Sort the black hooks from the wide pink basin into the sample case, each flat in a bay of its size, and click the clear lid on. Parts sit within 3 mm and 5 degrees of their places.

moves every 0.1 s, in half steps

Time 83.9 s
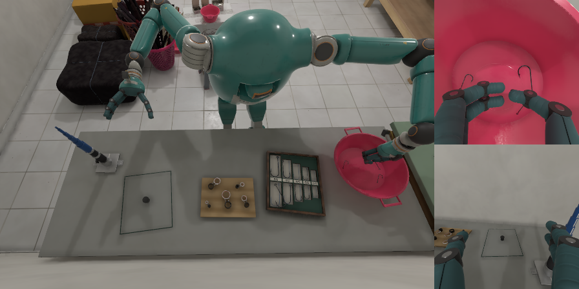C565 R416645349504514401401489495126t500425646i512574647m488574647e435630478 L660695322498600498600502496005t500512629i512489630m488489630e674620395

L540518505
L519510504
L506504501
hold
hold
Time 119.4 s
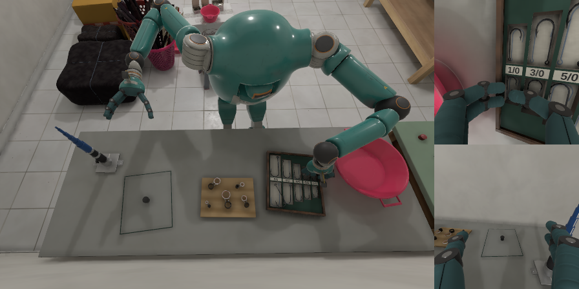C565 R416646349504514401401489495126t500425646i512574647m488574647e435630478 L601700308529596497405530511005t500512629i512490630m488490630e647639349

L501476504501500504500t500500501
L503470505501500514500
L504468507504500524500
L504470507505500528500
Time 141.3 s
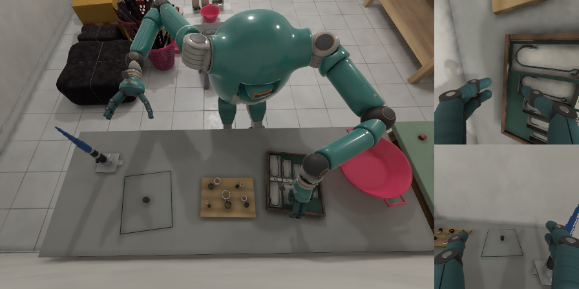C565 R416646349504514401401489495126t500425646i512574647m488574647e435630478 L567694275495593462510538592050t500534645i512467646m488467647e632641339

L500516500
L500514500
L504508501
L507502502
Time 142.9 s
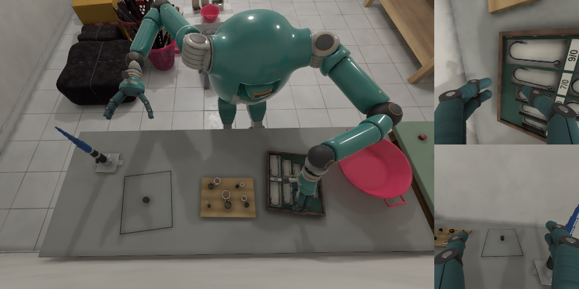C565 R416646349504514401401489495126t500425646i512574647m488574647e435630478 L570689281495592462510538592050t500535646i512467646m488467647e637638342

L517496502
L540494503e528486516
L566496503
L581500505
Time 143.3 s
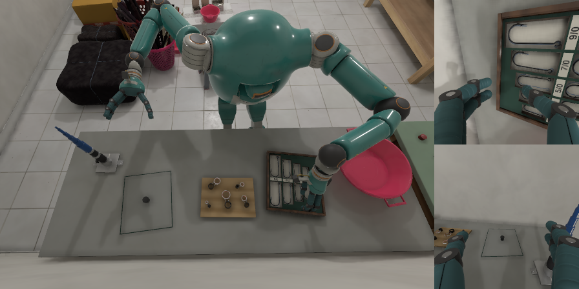C565 R416646349504514401401489495126t500425646i512574647m488574647e435630478 L579688281496592462510538592050t500535646i512467646m488467647e643637346

L571504506
L550506504
L525504500
hold
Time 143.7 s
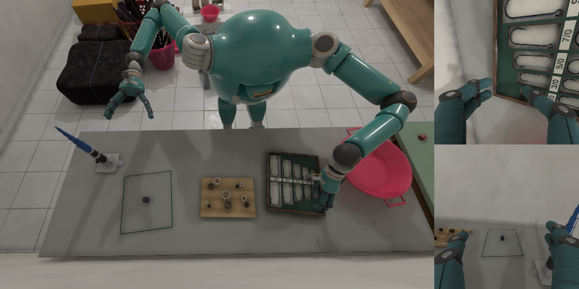C565 R416645349504514401401489495126t500425646i512574647m488574647e435630478 L590689282495592462510538592050t500535646i512467646m488467647e650636352

L500500500
hold
L498502500
L491508498
L487516497
L487522497
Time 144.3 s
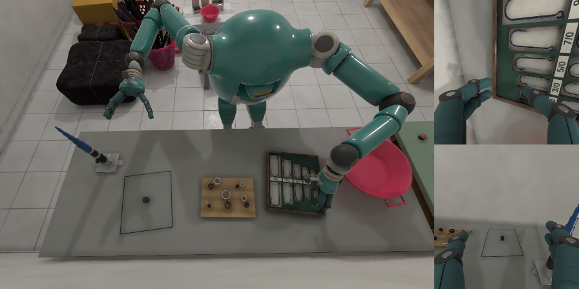C565 R416645349504514401401489495126t500425646i512574647m488574647e435630478 L589691281495592462510538592050t500535646i512467646m488467647e649637351

L491526498
L496520499
L498514499
L500512500
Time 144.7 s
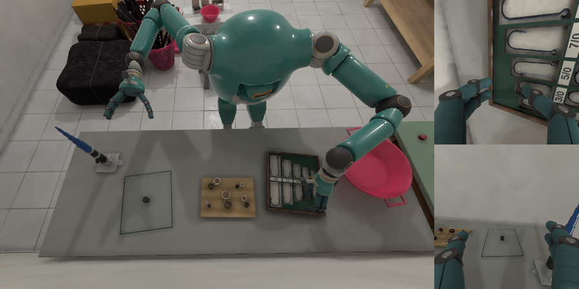C565 R416645349504514401401489495126t500425646i512574647m488574647e435630478 L587695281496592462510538592050t500535646i512467646m488467647e648640350

L500512500
L502506500
L504504499
L506504499500498500500
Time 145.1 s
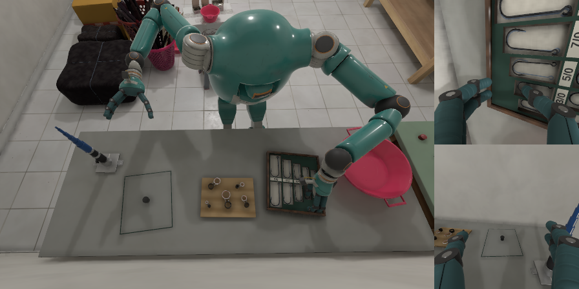C565 R416646349504514401401489495126t500425646i512574647m488574647e435630478 L588696281495592462510538592050t500534646i512467646m488467647e648640351

L508502500
hold
L502502500
L500496500
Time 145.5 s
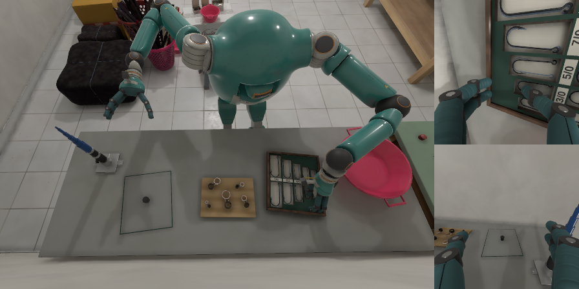C565 R416645349504514401401489495126t500425646i512574647m488574647e435630478 L589696281496593462509538592049t500534646i512467646m488467647e649640351

L500488500t500501500
L500476500e504480501
L504470501
L509470502
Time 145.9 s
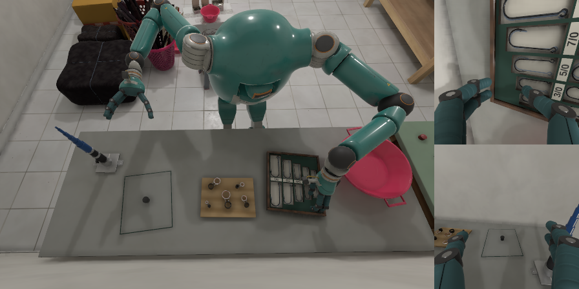C565 R416645349504514401401489495126t500425646i512574647m488574647e435630478 L589692281496592462509538592050t500535646i512467646m488467647e649637351

L509478504
L505488503
hold
hold
hold
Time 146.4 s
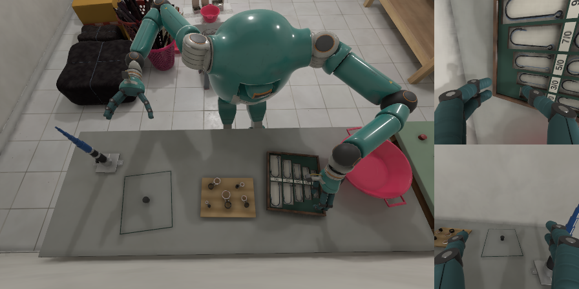C565 R416646349504514401401489495126t500425646i512574647m488574647e435630478 L590689282496592462509538592050t500535646i512467646m488467647e650635352

L494484499500492502500t500498500i500501500m500501500
L485466499499480506500t500495499i500503500m500504500
L467444498497464515500t500499500i500501500m500501500
L446434499499452521500t500496499i500504499m500504499
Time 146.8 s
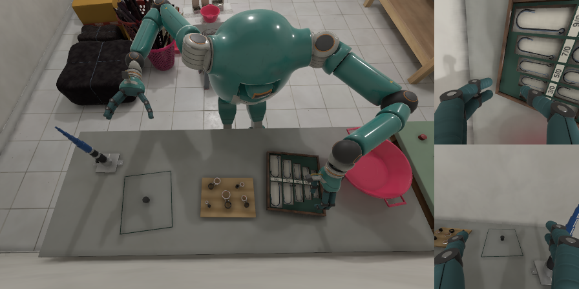C565 R416645349504514401401489495126t500425646i512574647m488574647e435630478 L586682282496592461493539592046t500532645i512469646m488469647e648634350

L419450499497444523500t500498500i500502500m500502500
L399474498498438525500t500497500i500502500m500502500e428504449
L390490496496438528500t500500501e416510448
L388496496496438528500e411514454
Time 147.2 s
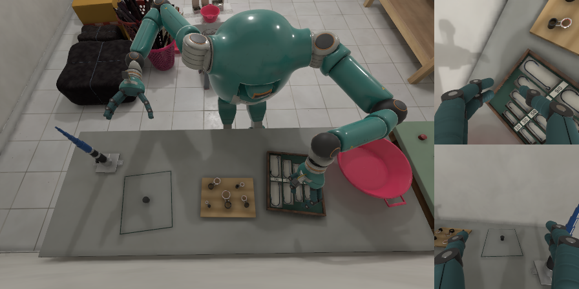C565 R416646349504514401401489495126t500425646i512574647m488574647e435630478 L566674281497590457447535577041t500529645i512471646m488471646e633634339

L388500496497438530500t500501500
L388500496497438530500
L392500497497442530500m500499500
L401498499496448528500
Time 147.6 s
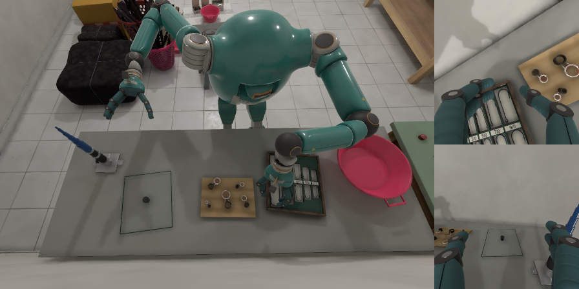C565 R416646349504514401401489495126t500425646i512574647m488574647e435630478 L541674280498589455413520544042t500530645i512471646m488471646e611639332

L426500499497460521500
L454500499497474513500e458500496
L479500497498488507500
hold
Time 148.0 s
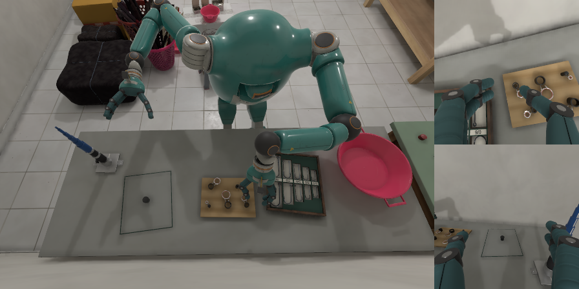C565 R416645349504514401401489495126t500425646i512574647m488574647e435630478 L530674280498588452403511524043t500530645i512471646m488471646e600639330

hold
hold
hold
B500498499
B500494497
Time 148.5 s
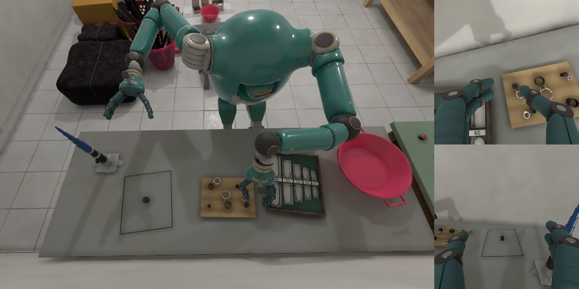C565 R416645349504514401401489495126t500425646i512574647m488574647e435630478 L530674280498588452403510524043t500530645i512471646m488471646e600640330

L498500500 B500489494
B500484492
B501480490
B501477488
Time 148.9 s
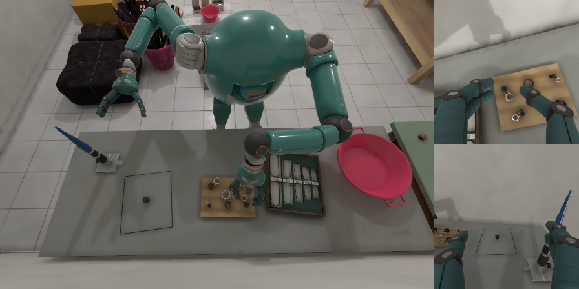C565 R408645352501514401401489497126t500425646i512574647m488574647e430630480 L520674279496588452404510526043t500530645i512471646m488471646e591640328

B500474486
B500471484
B500468483
B501466482
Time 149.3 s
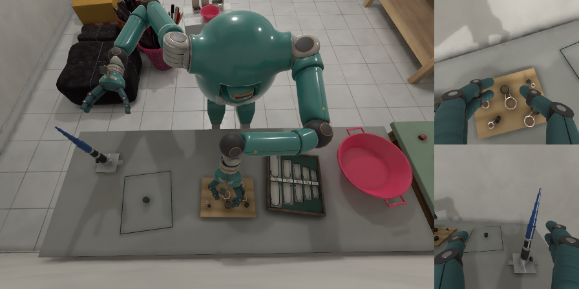C565 R392645356497514401401489502126t500425646i512574647m488574647e420630484 L500674279494588452405510531043t500530645i512471646m488471646e574640324

B501465481
B500464480
B500463480
B500463480
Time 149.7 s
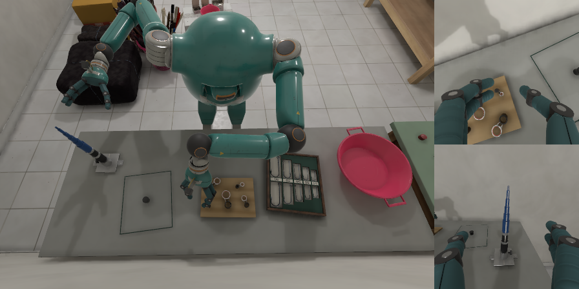C565 R372645363491514401401489508126t500425646i512574647m488574647e407630489 L475674280491588453407511536043t500530645i512471646m488471646e552640320

B501463481
B501464481
B500466482
B500468483
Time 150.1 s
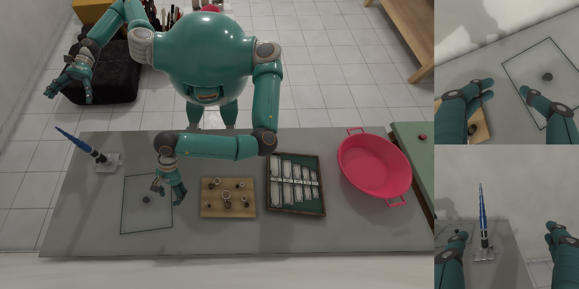C565 R352646371485514402402489513126t500425646i512574647m488574647e395630495 L450674281489588454410511542043t500530645i512471646m488471646e530640318

B500471484
B501474486
B501477488
B500481490
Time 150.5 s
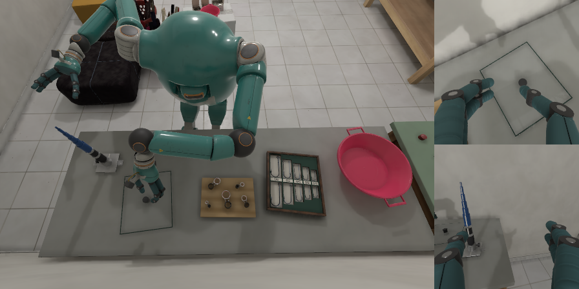C565 R338646378481514403402489518126t500425646i512574647m488574647e387630499 L432674284487588454412511546043t500530645i512471646m488471646e513640317

B500485492
B500489494
B500493496
hold
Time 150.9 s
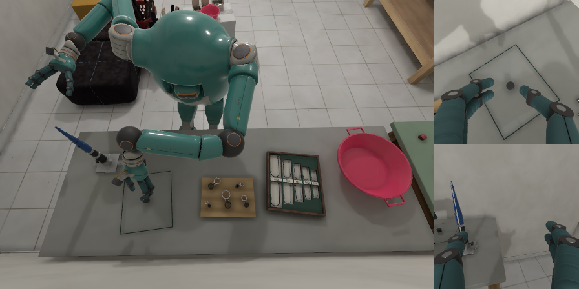C565 R332646381479514403403489520126t500425646i512574647m488574647e383630502 L424674286486588454413511547043t500530645i512471646m488471646e506640317

hold
L502502500
L502514500
L504528501
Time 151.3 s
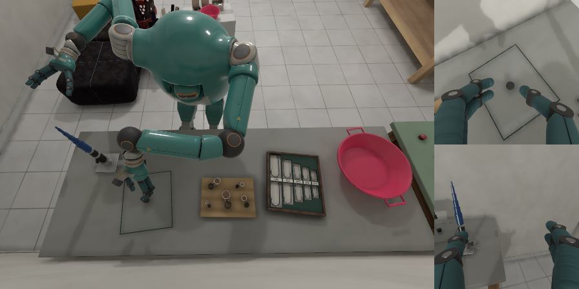C565 R332645381479514403403489520126t500425646i512574647m488574647e383630502 L425676286486588454413510547043t500530645i512471646m488471646e506640317

L508548500
L512560499500498500500
L510552500
L506536501
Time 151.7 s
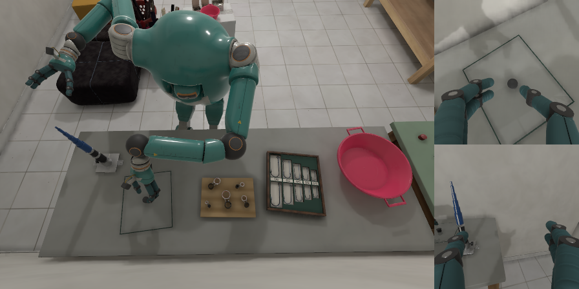C565 R332645381479514403403489520126t500425646i512574647m488574647e383630502 L427687286486588454412511547043t500530645i512471646m488471646e508647318

L502520501500500502500
hold
hold
L493514498
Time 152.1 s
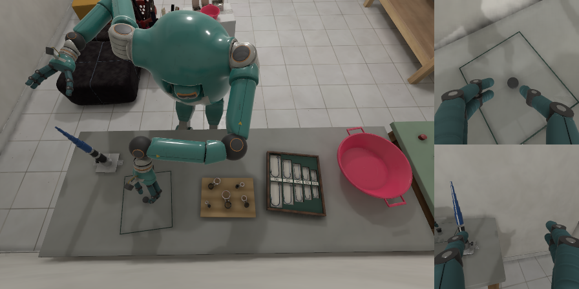C565 R332645381479514403403489520126t500425646i512574647m488574647e383630502 L427689286485588454412510547043t500530645i512471646m488471646e509649318

L487530497e488506503
L483540496500500498500
L484540494
L488536495
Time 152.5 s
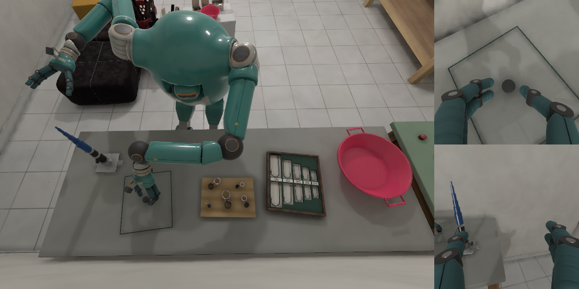C565 R332645381479514403403489520126t500425646i512574647m488574647e383630502 L424696285486588454412511547043t500530645i512471646m488471646e506651319

L494524493
hold
hold
L502500500
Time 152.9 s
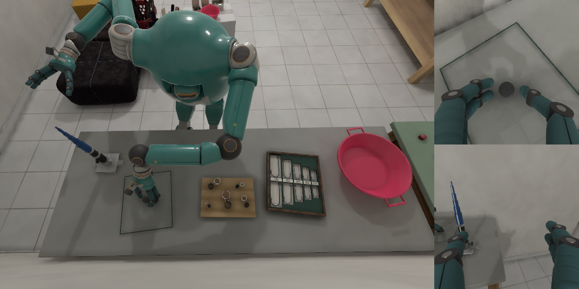C565 R332645381479514403403489520126t500425646i512574647m488574647e383630502 L423700284486588454412511547043t500530645i512471646m488471646e505653320

hold
Lt500496500i500504500m500504500
Lt500495500m500505500
Lt500495500i500504500
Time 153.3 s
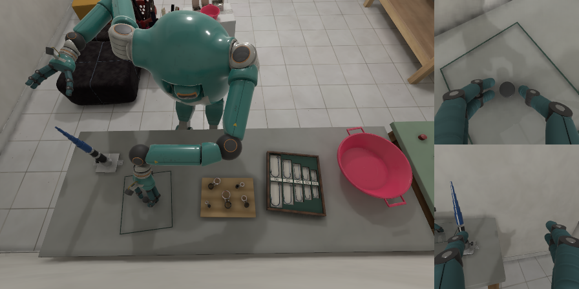C565 R332646381479514403403489520126t500425646i512574647m488574647e383630502 L423700284486588454412511547037t500528645i512473646m488473646e505653320

Lt500495500i500504500m500505500
Lt500495500i500504500m500505500
Lt500495500i500504500
Lt500495500i500504500m500505500
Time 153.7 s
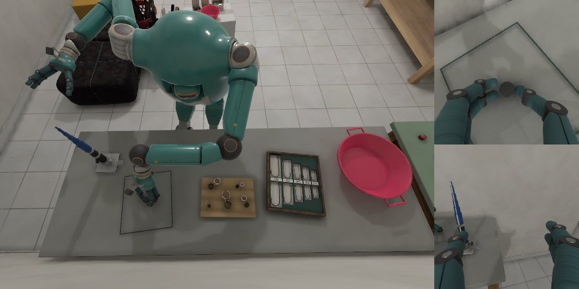C565 R332645381479514403403489520126t500425646i512574647m488574647e383630502 L423700284486588454412511547028t500523645i512477646m488478646e505653320

Lt500500501i500504500m500504500
Lt500501500i500504500m500504500
Li500504500m500505500
Li500504500
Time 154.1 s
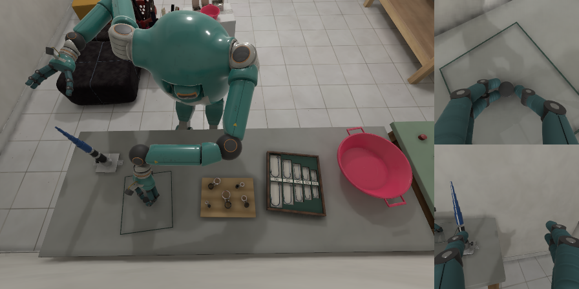C565 R332645381479514403403489520126t500425646i512574647m488574647e383630502 L423700284486588454412511547022t500522646i512482646m488483646e505653320

Li500504500m500505500
Li500504500m500505500
Lt500499500i500499500m500501500
Lt500493498i500504499m500504499
Lt500484494i500510496m500509496
L500498500t500483494i500511496m500511495
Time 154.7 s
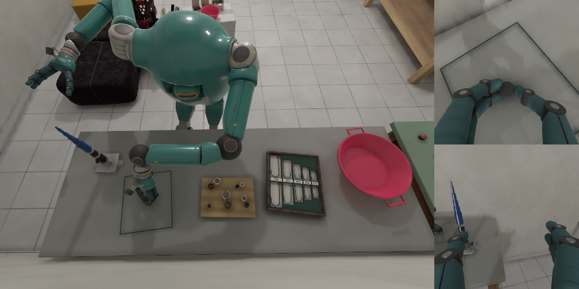C565 R332646381479514403403489520126t500425646i512574647m488574647e383630502 L423700284486588454412511547016t500520645i512485646m488488647e505653320

L500486500t500485494i500511496m500511495
L498474500t500484494i500512495m500512495
L498466500t500483493i500514494m500513494
L500462500t500482493i500515494m500514494
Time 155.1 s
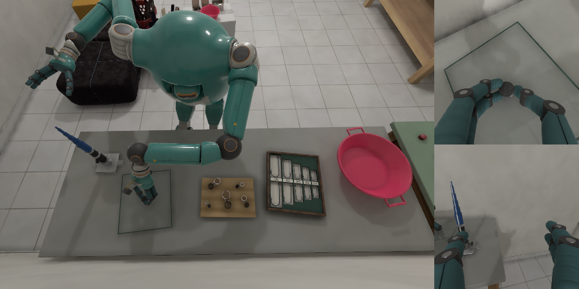C565 R332646381479514403403489520126t500425646i512574647m488574647e383630502 L423696284486588454412511547014t500518645i512486646m488488646e505651319

L500474500t500480491i500517493m500516493
hold
hold
hold
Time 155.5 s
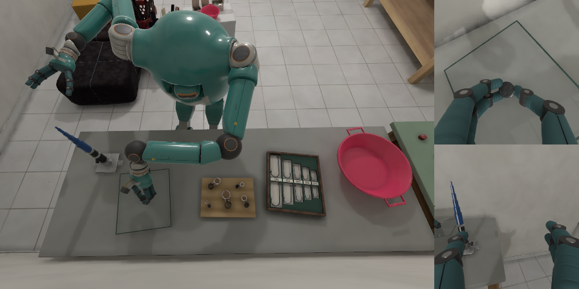C565 R332646381479514403403489520126t500425646i512574647m488574647e383630502 L423693284486588454412511547014t500518645i512486646m488489646e505650319

hold
hold
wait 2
L500480500e499484496
L500458500e501472494
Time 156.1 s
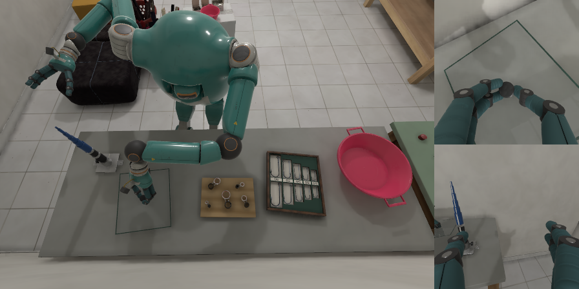C565 R332646381479514403403489520126t500425646i512574647m488574647e383630502 L423692284486588454412511547014t500518645i512486646m488489646e505648319

L506432501e504464491
L519422504500502498500e512458489
L551438506500504498500
L583466511500504500500
